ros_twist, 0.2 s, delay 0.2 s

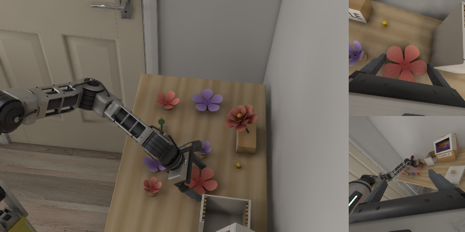R 310 -53 298, 21 98 -7, 88 -22 -43, 110. L 487 506 34, 55 29 -78, 47 -88 0, 107. Base. Camera 834 -147 1221, -36 53 -77, 82 57 1

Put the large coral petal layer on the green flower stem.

right_twist: {linear: {x: 0.000, y: 0.000, z: 0.000}, angular: {x: 0.00, y: 0.00, z: 0.00}}
right_gripper: {position: 0.110}
left_twist: {linear: {x: 0.000, y: 0.002, z: -0.002}, angular: {x: 0.00, y: 0.00, z: 0.00}}
left_gripper: {position: 0.101}
cmd_vel: {linear: {x: 0.000, y: 0.000}, angular: {z: 0.00}}
